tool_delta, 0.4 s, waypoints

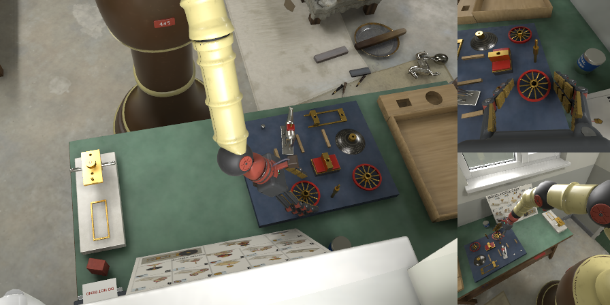R 244 1080 477, 71 71 2, 8 -5 -100, 94. Camera 1126, 3 88 48, 100 -4 0

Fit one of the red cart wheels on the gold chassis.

R500500501500500500473
